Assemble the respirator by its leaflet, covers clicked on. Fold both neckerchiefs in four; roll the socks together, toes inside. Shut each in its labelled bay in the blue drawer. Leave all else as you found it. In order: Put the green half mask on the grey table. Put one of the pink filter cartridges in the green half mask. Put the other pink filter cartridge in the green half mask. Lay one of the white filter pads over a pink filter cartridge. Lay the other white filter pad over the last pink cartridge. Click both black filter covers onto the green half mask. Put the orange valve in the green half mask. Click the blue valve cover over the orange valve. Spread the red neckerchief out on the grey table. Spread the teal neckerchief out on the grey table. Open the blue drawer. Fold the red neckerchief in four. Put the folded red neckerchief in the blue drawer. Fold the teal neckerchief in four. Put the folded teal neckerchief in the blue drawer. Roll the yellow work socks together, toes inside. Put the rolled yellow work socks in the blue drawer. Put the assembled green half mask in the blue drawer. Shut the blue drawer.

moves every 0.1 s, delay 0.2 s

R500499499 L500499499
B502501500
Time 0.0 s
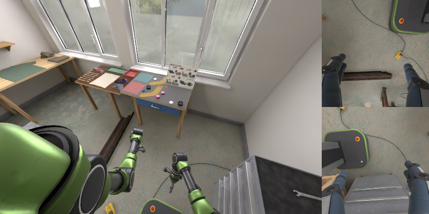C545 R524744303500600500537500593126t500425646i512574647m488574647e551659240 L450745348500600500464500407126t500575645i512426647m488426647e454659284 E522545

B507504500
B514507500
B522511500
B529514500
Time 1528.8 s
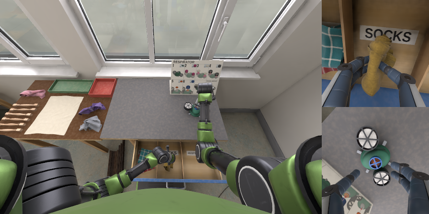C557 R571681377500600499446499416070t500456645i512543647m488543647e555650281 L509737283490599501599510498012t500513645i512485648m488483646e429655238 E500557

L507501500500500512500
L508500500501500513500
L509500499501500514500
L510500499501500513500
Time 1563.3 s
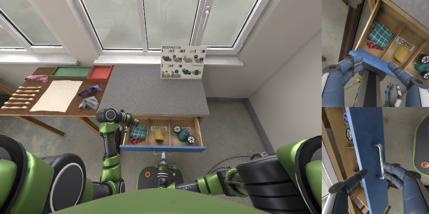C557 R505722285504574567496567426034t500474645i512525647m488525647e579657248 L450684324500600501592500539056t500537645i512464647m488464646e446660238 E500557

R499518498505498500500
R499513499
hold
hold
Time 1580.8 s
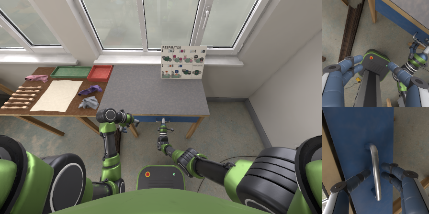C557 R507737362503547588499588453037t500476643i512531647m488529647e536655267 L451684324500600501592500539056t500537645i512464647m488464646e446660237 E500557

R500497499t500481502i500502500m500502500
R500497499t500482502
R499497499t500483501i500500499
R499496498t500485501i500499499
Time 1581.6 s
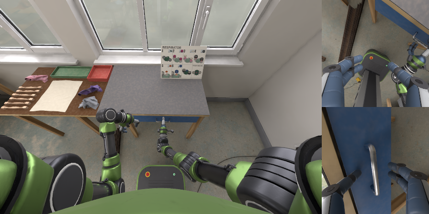C557 R507737359503547588499588453062t500457646i512536647m488536647e539657263 L451684324500600501592500539056t500537645i512464647m488464646e446660238 E500557

R500496487499500500500t500499500
R500495482498500500500t500507500
R500492479497500500500t500510500
R500490476496500500500
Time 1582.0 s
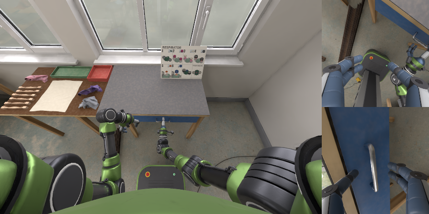C557 R506735355503548588498588452065t500454646i512536647m488536647e543659257 L451684324500600500592500539056t500537645i512464647m488464646e446660237 E500557

R500487474496499500500
R500484471494499500500
R500482468493500500500
R500480467492500500500
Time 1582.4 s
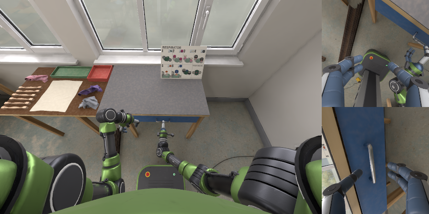C557 R506731345503553585499585447057t500462646i512536647m488536647e552660247 L451684324500600500592500539056t500537645i512464647m488464646e446660238 E500557

R500480468492500500500
R500481470492500500500
R500482473493500500500
R500483476494500501500
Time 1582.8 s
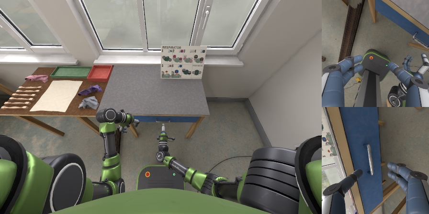C557 R506725335503561579499579439056t500462646i512536647m488536647e563660238 L451684324500600500592500539056t500537645i512464647m488464646e446660238 E500557

R500484479494500501500
R500487483495500500500
hold
hold
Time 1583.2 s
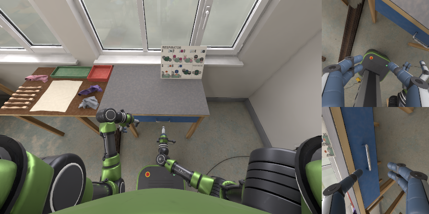C557 R506720329502566575498575434056t500462646i512536647m488536647e570659235 L451684324500600500592500539056t500537645i512464647m488464646e446660238 E500557

R500499498
R500499499
hold
hold
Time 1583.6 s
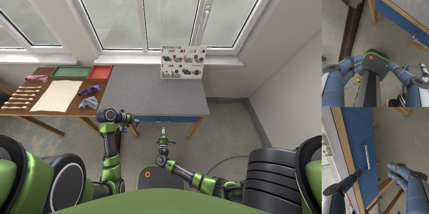C557 R506720327503567574498574433056t500462646i512536647m488536647e571659234 L450684324500600501592500539056t500537645i512464647m488464646e446660238 E500557

hold
hold
hold
hold
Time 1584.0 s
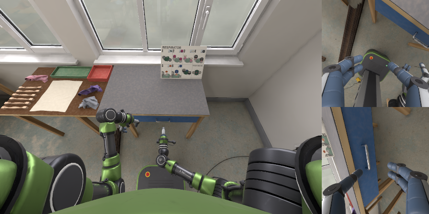C557 R506720327503567574498574433056t500462646i512536647m488536647e571659234 L451684324500600501592500539056t500537645i512464647m488464646e446660238 E500557

hold
hold
hold
hold
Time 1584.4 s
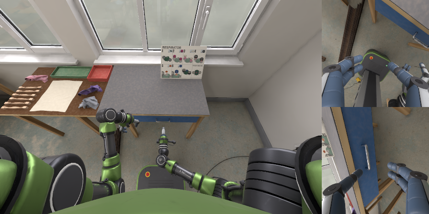C557 R506720327503567574498574433056t500462646i512536647m488536647e571659234 L450684324500600501592500539056t500537645i512464647m488464646e446660238 E500557

done
